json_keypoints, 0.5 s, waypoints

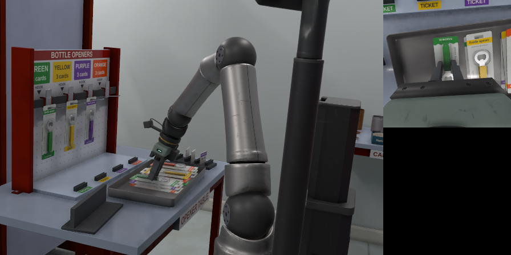R 430 -341 824, 34 1 -94, 4 -100 0, 22. Base. Camera -153 1003 1279, 32 -93 -19, -94 -34 7
{"arm": {"points": [388.8, -342.1, 936.7, 429.3, -320.1, 824.0, 430.9, -362.3, 824.2]}, "base": [0.0, 0.0, 0.000]}

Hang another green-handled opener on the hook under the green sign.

{"arm": {"points": [401.1, -340.9, 995.2, 443.7, -318.4, 884.9, 441.3, -338.1, 881.7]}, "base": [0.0, -0.2, 0.000]}
